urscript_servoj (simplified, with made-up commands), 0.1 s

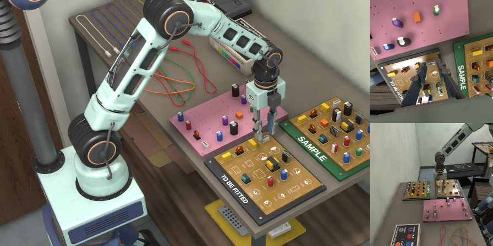R joints 0 34 2 102 -2 44 -91, 528 15 45, 0 0 -100, 100 8 0, 31. Torso joints 363. Camera -176 -1094 1312, 28 68 -68, 89 -44 -7
servoj([-0.0019, 0.5936, 0.0367, 1.7738, -0.0291, 0.7759, -1.5944])
rq_move(198)
set_torso([0.363])

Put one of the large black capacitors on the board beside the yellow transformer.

servoj([-0.0543, 0.5680, 0.0443, 1.7352, -0.0316, 0.8411, -1.5360])
